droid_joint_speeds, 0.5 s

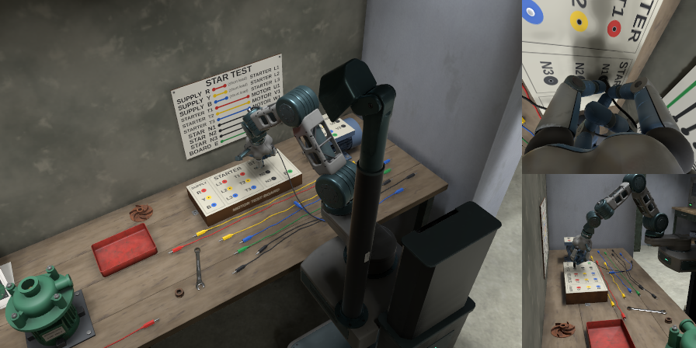R joints 1 -18 30 107 21 25 39, 690 22 868, 35 -24 -90, 75 -51 43, 0, tips 0 -21 157, 11 0 152, 0 -23 98, -6 0 151. Torso joints 566. Base. Camera -532 624 2006, 67 -32 -67, -49 -87 -7

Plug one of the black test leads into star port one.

[0.00, 0.00, 0.05, 0.00, -0.01, -0.05, 0.02, 1.00, 0.000, 0.000, 0.000, 0.000, 0.000, 0.000, 0.000, 0.000, 0.000, 0.000, 0.000, 0.000, 0.000, 0.000, 0.000, 0.000]
